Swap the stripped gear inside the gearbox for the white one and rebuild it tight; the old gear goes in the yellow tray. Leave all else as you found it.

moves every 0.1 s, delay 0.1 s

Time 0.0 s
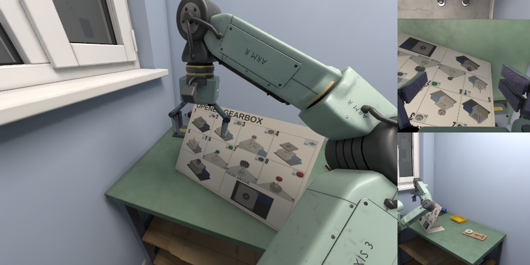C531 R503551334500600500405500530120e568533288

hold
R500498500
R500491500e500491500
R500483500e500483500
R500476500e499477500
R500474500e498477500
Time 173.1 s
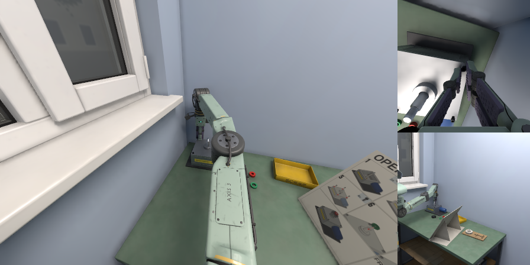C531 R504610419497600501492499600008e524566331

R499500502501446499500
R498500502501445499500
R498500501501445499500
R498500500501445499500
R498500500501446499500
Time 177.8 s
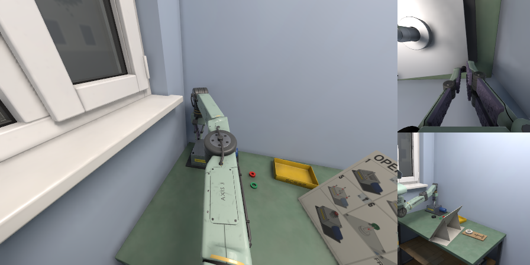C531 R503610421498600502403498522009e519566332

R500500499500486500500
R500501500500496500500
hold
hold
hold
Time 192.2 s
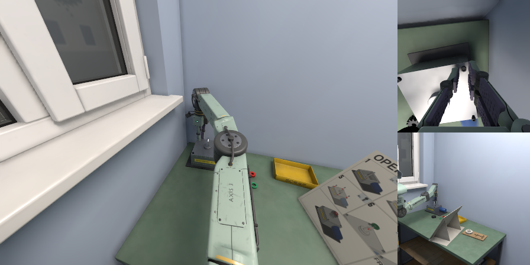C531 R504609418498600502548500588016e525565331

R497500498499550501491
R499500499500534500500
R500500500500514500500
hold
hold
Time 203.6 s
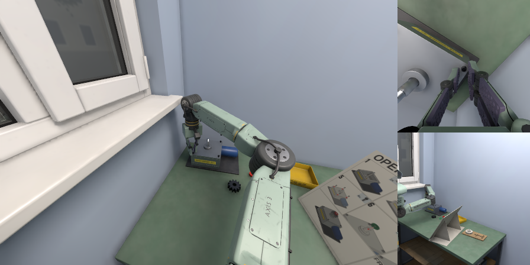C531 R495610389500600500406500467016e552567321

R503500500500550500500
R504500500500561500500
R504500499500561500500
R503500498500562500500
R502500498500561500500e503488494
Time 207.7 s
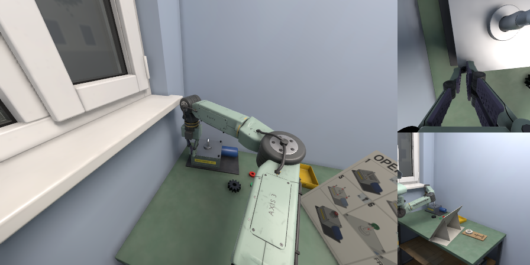C531 R495610386501600500595499467009e553559318

R504500501500437500500
R503500502500438500500
R503500503500438500500
R502500503500439500500
R502500504500439500500e499512504
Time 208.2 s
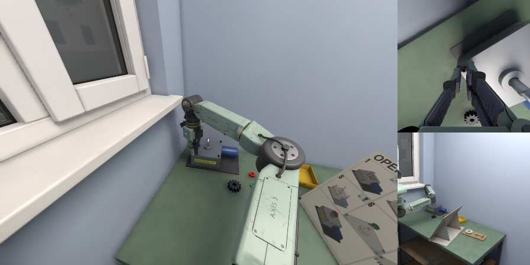C531 R497610386500600500562500578009e555564319

R501500504500437500500e498511504
R500500504500437500500
R499500504500437500500
R498500503500439500500e497493500
R498500503500438500500
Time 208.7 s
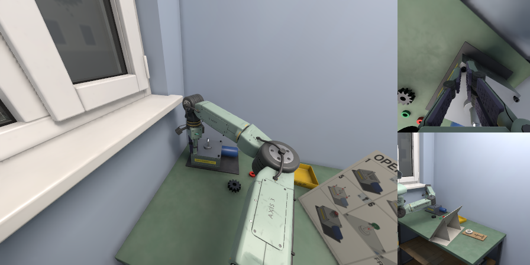C531 R497610388500600500468500595009e554568320

R498500502500439500500
R497500502500438500500
R497500501501438500500
R497500501501441500507
R498500500500461500500
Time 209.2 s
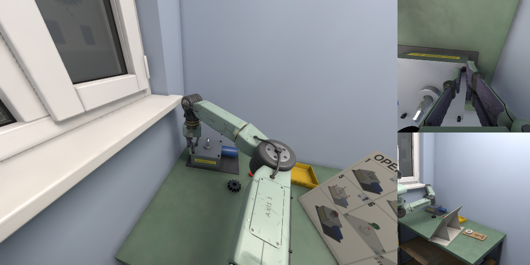C531 R495610389500600500400500502009e552567321

R499500500500484500500
hold
R500500500
hold
hold
hold
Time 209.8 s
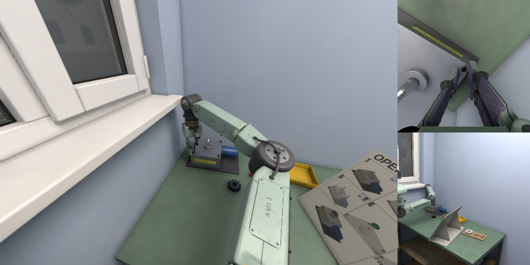C531 R495610389500600500406500467016e552568322

hold
R501500500500525500500
R503500500500549500500
R503500500500561500500
R503500499500562500500
R503500498500563500500
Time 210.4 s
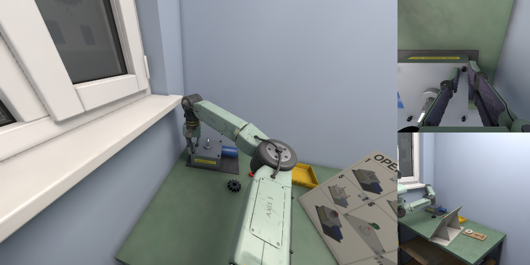C531 R496610389500600500402500522016e552567321

R503500498500563500500
R502499498500562501500
R501500497500561501500
R501500497500563500500
R500500496500563500500
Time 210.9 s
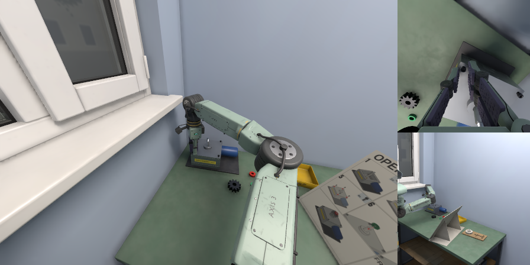C531 R497610388500600500488500599016e554563319

R499499497500562500500
R499500497500561500500
R498500498500562500500
R497500498500563500500
R497499498500563500500
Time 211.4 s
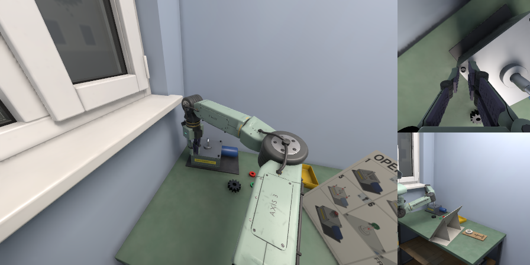C531 R496610386500600500584500554016e554558317

R496500499500562500500
R497500500500562500500
R497500501500562500500e496494500
R497499502500562500500e498503503
R497500502500562500500
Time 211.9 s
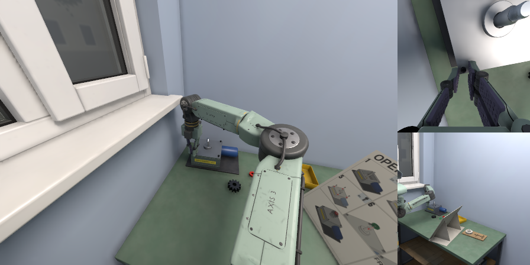C531 R495610386500600500591500458016e552553316

R498501503500563500500e497500502
R499500503500562500500e498502502
R499500503500562500500
R500500503500558500491
R500499502500539500500
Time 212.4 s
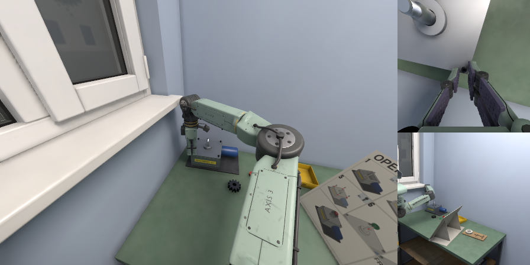C531 R494610388500600500492499400016e550553317

R500500501500517500500
hold
hold
R500500499500475500500
R500500498500450500500
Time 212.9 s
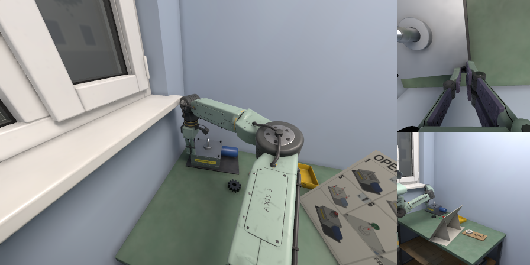C531 R494610388500600499470499405009e550551317

R501500497500438500500
R501500497500439500500
R502500498500439500500e506514502
R503500498500438500500
R503500499500439500500
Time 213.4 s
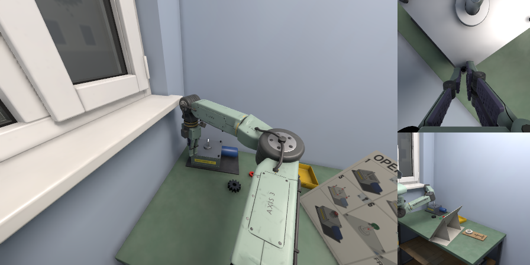C531 R494610386500600499563499422009e552557318

R504500499500438500500
R504500500500438500500
R504500501500439500500
R503500502500438500500
R503500502500438500500
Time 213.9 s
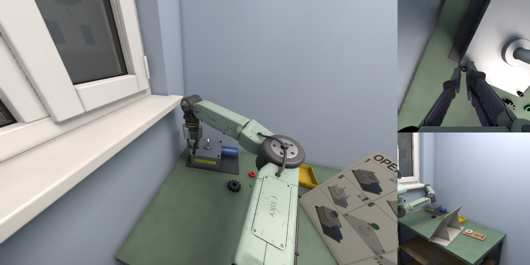C531 R496610386501600500597499522009e554562318

R503500503500439500500
R502500504500438500500
R501500504500438500500
R501500504500438500500
R500500504500439500500
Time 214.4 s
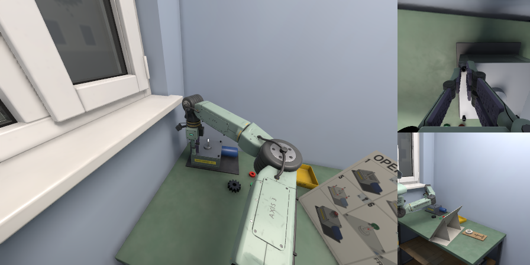C531 R497610387500600500522500597009e554566319

R499500504500439500500e498500501
R498500504500437500500e497495500
R498500503500438500500
R497500502500438500500
R497500502500439500500
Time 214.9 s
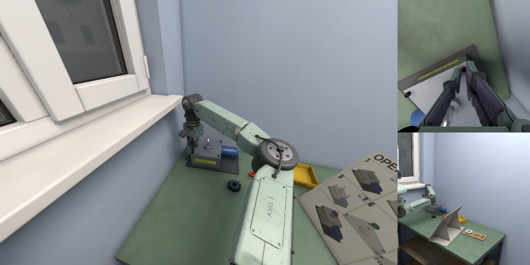C531 R496609389500600500422500563009e553566320

R497500501500438500500
R497500500500442501507
R498500500500461501500
R499500500500484500500
hold
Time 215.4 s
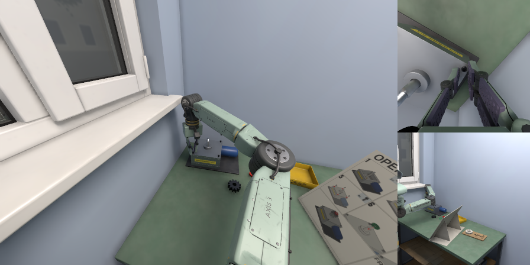C531 R495609389499600500405499469016e552568321

hold
R500501500500500500500
hold
R500500500500504500500
R502500500500525500500
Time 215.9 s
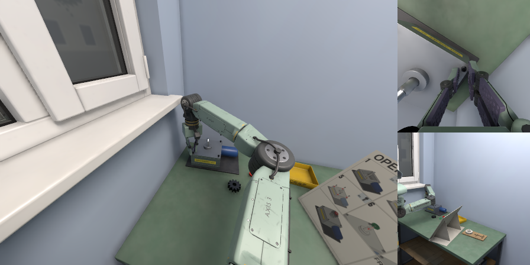C531 R495610389500600500406500467016e552568322

R503500500500547500500
R503500500500560500500
R503499499500561500500
R503500498500562500500
R503500498500563500500
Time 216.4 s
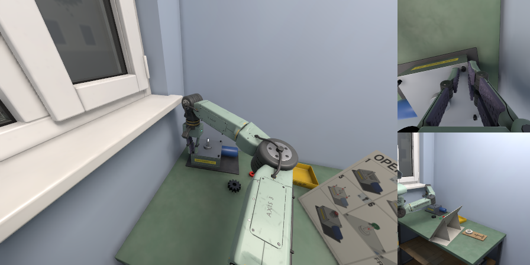C531 R496609389500600500410500543016e553566321

R502500497500563500500
R501500497500562500500
R501500497500562500500
R500500497500563500500
R499500497500562500500e502495497
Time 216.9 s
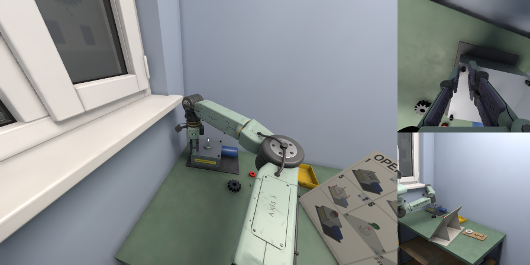C531 R497610387500600500511500599016e554562319

R498500497500561500500
R498499497501562500500
R497499498501563500500
R497500498500563500500
R496500499500562500500
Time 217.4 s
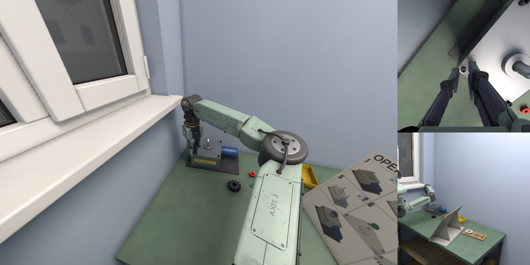C531 R496610386501600500594499534016e554558317

R497500500500562500500
R497499501500563500500
R497500502500563501500e497500502
R497500503500562500500
R498501503500561500500e496497501
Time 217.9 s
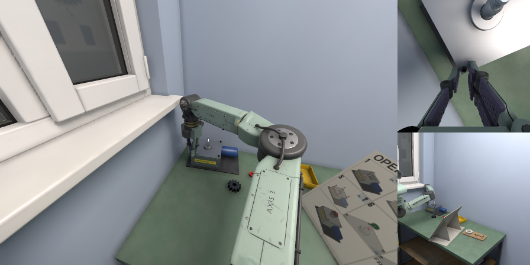C531 R494609386500600500579500438016e552553317

R499499503500562500500e498502502
R500500502500562500500
R500501503500558500491e498498500
R500500502500539499500
R500500501500517500500
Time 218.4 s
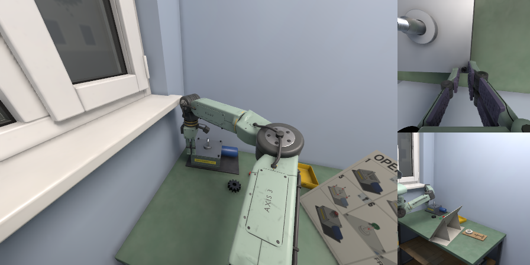C531 R494610388500600499482499402015e550552317

hold
hold
R500500499500475500500
R500500498500450500500
R500500497500438500500
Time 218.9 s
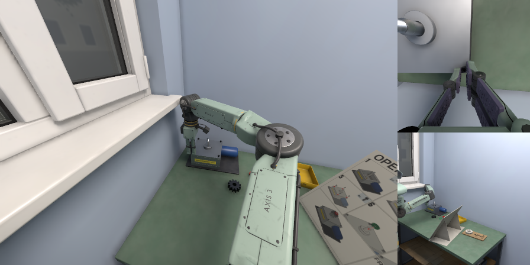C531 R494610388500600499479499402009e550553317

R501500497500438500500
R502500497500438500500
R503500498500438500500
R503500499500437500500
R503500499500439500500
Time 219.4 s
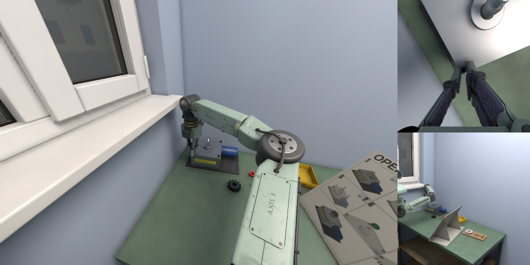C531 R494609386500600500579499439009e553558318

R503500500500439500500
R504500500500439500500
R504500501500438500500
R503500502500438500500
R503500502500439500500
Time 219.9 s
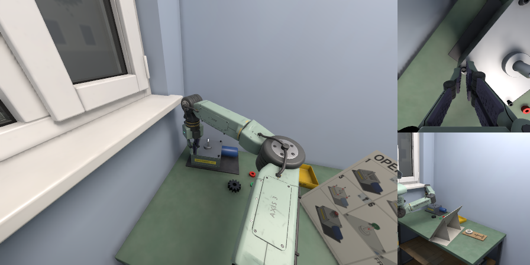C531 R496609386500600500590499544008e554562318

R502500503500437500500
R502500503500438500500
R501500504500437500500
R500500504500437500500e497500502
R500500504500439499500e497497501
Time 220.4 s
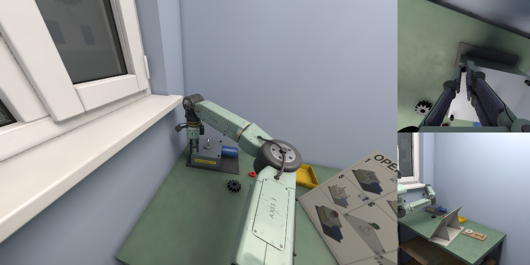C531 R497609388500600500490500599008e554566320

R499500504500438499500e497499501
R498500503500437500500
R498500503500439500500
R497500502501438500500
R497500501501439500500
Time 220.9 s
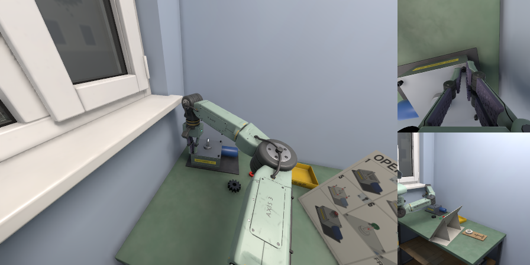C531 R496609389500600500406500534008e552567321

R497501501500442500508
R498501501500462500500
R499501501500483500500
hold
hold
